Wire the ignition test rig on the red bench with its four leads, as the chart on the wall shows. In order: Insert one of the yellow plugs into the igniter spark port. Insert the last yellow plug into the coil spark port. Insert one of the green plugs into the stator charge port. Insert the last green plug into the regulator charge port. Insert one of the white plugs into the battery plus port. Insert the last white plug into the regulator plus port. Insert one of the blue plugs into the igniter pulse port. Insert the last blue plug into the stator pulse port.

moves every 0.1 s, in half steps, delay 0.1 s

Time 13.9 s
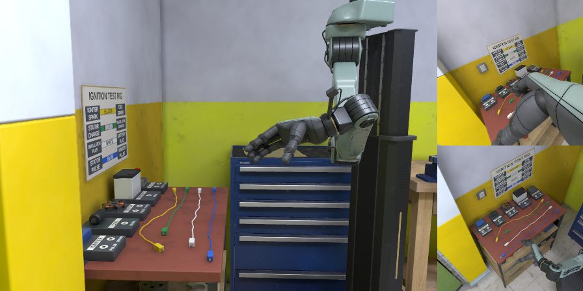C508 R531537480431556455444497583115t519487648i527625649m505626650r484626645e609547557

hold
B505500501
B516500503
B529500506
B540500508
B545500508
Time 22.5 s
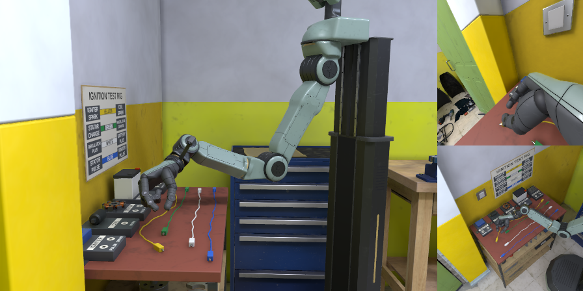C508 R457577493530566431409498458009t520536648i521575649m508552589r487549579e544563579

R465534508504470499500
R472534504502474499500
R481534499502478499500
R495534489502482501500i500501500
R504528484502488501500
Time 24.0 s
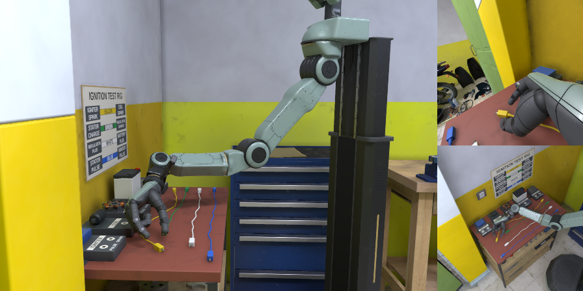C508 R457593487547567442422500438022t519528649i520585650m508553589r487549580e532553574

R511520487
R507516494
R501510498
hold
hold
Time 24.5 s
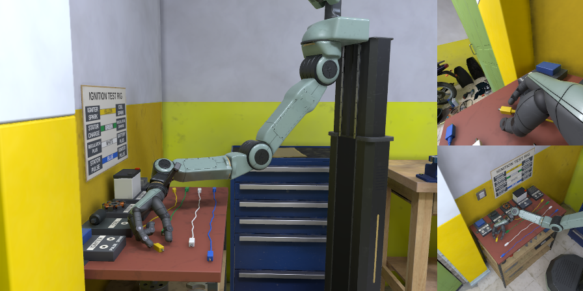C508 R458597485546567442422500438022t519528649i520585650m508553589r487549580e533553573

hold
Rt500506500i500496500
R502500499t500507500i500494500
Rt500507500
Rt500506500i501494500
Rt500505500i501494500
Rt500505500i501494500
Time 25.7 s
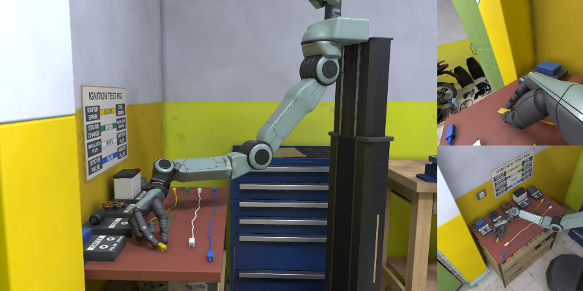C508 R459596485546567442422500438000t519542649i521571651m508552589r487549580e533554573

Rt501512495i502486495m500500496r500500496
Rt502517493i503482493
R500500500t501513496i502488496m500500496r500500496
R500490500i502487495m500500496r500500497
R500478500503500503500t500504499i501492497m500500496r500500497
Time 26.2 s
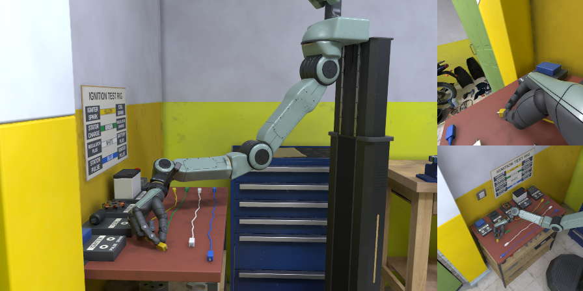C508 R459596485546567442422500438000t520548647i522566650m508553585r487549575e533554573

R499466498509500510500m500500496r500500497
R499458496515498517500t500505498i502490496m500500496r500501497
R497456497519496524500t500508498i502489496r500501497
R497460497522494527500t500511497i502487495m500500497r500501497
R496462495522494527500t501513496i503485494m500501497r500501497
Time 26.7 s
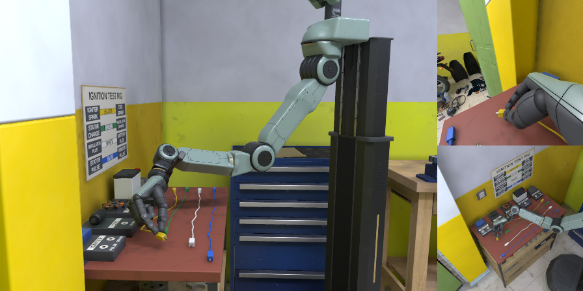C508 R458587485536580452423496436000t520547647i522566649m508553579r487550570e536555571

R493464496522496527500t501514494i503482492
R490466494524496527500t501516494i504479491r500501499
R488466495524494527500t501515494
R486468494524494527500
R482474495524496527500t500507497i497485493m500500499r500501499
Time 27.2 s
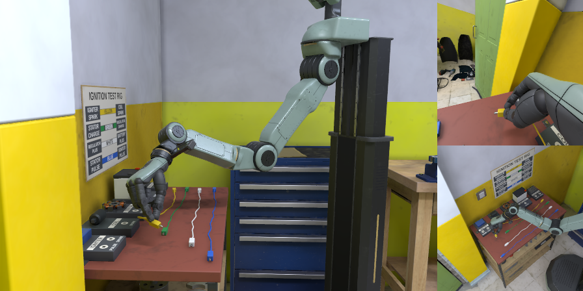C508 R454578484514595472428491431000t520551646i528562649m508554576r487551568e536553565

R480478495524496527500t502511496
R476480496522496527500t501495502i495506502m500499514r500497512
R476484494522494529500t502498502i499502502
R474488495524494529500t503499502
R474492495524496527500t501502501i500496500
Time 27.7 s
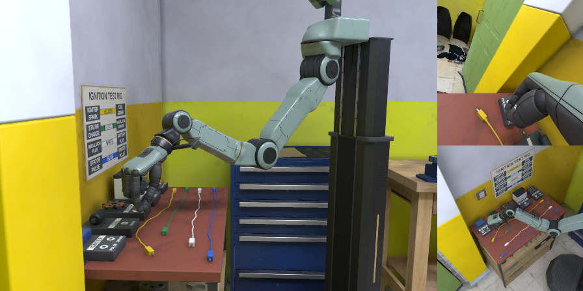C508 R446572484486599496435488425000t519548648i522565650m508553589r487548579e536549558

R472498495522496527500t501502499i501497499
R474504495522496527500t501511496i502487495m500500497r500500498
R483504498515498517500i502489496m500499496r500500496
R496500499504500507500t501503499i501497499
Rm500500496r500500496
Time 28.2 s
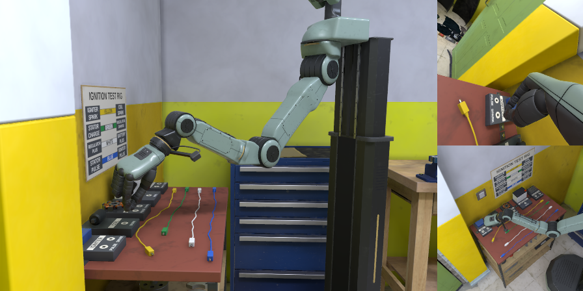C508 R440572484469594510439488422000t519549648i522563650m508552587r487549577e537548554

Rm500500496r500500497
R501502502497502497500t500502500i500498500
R504506507489506489500t500495500i499505501m500499501r500500501
R508510514480508481500t500484500i497518501m500500505r500500505
R507514517477510477500t501483500i497521501m500501507r500500506
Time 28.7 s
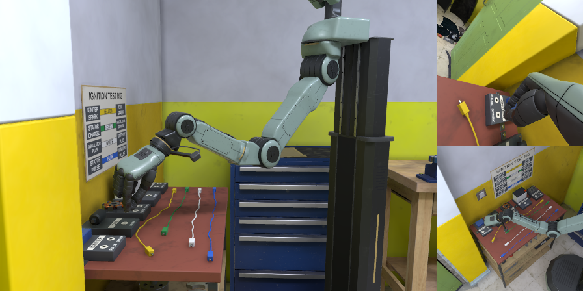C508 R441573484474596506435487425000t519546648i522566651m508552584r487548574e537549557

R505516517477510477500t500484500i497518500m500500503
R504518514477510477500i499507499m500500502r500500502
R501518512477510477500m500500501
R501518512477510477500
R502520514477510477500
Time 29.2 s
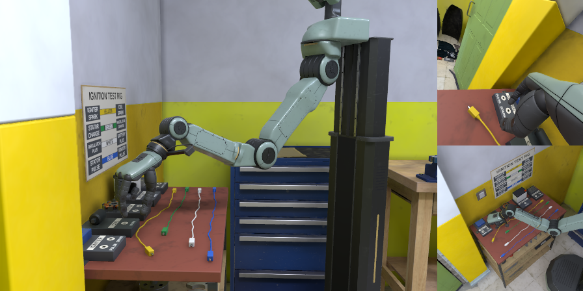C508 R443578488495599485426487434022t519527648i520585650m508552589r487548580e535551563

R503520512475510478500
R503520510475510478500
R503522510477510477500
R504522507477510477500
R504522505477510477500
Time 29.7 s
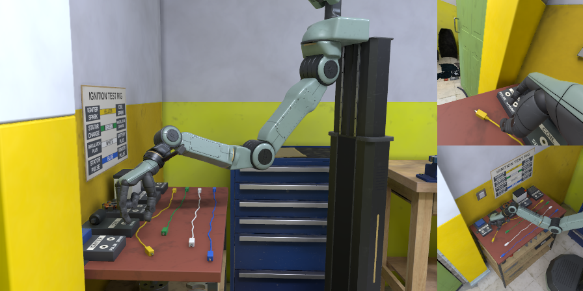C508 R444583489514592463417491445023t519527648i520585650m508552590r487548580e534553569

R505522503477510477500
R506522500477512477500
R508524498478510479500
R510524491483508484500t500501501
R509520487489506489500
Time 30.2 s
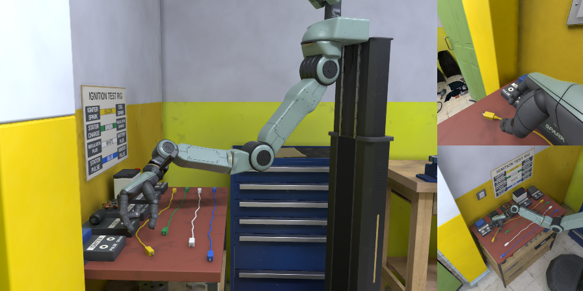C508 R447589488528577443411498454023t519527648i520585650m508552590r487548580e534555573

R506510492
hold
R500500500
hold
R505502495
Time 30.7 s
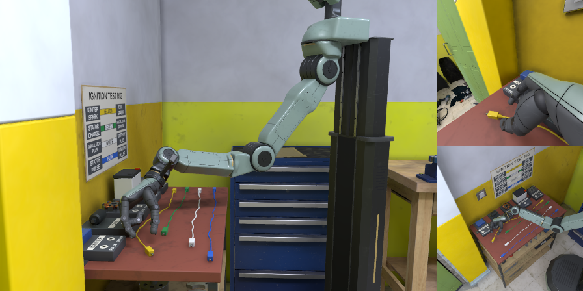C508 R448591487530574440410500456022t519528649i520585650m508552590r487548580e535555573

R513508480
R520516466500498500500
R521522463
R519522470
R515522477
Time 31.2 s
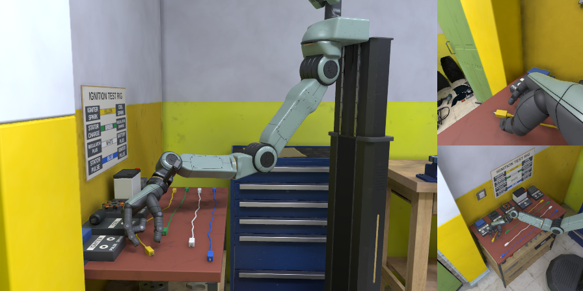C508 R452595479530574440411500455022t519528649i520585650m508552590r487548580e537556569

R508520485
R504514493
R501510498
hold
R502506499t499500499
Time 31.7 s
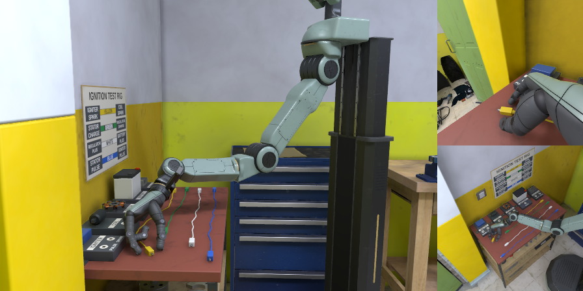C508 R453598477530574440411500455022t521528649i520585650m508552590r487548580e537555568

hold
hold
R502504499t499503500i500497500
R502502499t499504500i501494500
Rt499504500
Rt499504500i501494500
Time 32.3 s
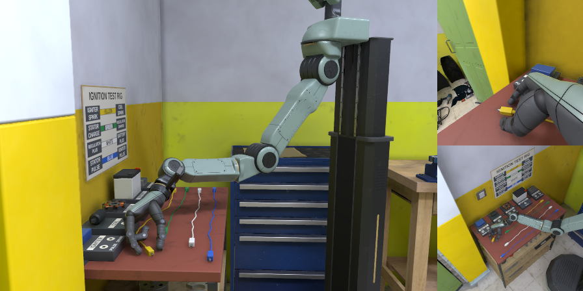C508 R453598477530574440411500455018t521530649i520581650m508552590r487548580e538556569

Rt499504500i500494500
R500500500t499504500i500495500
Rt498505500i500494500
Rt499505500i501494500
Rt499505500i501494500
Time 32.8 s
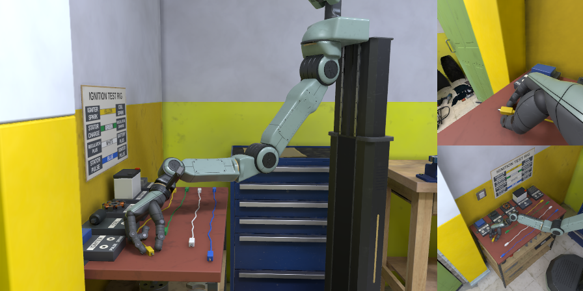C508 R454598477530574440411500455009t521535649i521573651m508552590r487548580e538556569

Rt499505500i501494500
Rt499505500i501494500
Rt499506498i500494498
Rt500514495i502486494m500500497r500500497
Rt501520492i503481491m500499496r500500496
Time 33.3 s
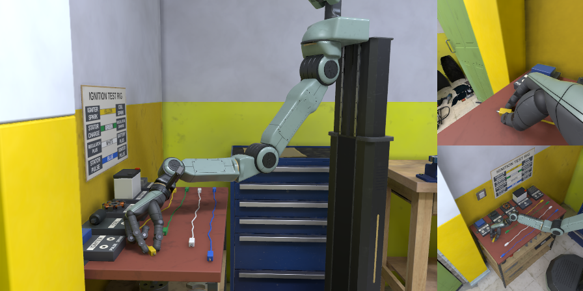C508 R453598477530574440411500455003t520538649i522568651m508552590r487548579e538556569

R500490500t500513496i502488495
R500476500502500501500t500510497i502491497m500500496r500500497
R498464499509498510500m500500496r500500497
R499458496515494519500m500500496r500500497
R499460496520494521500m500500496r500501497
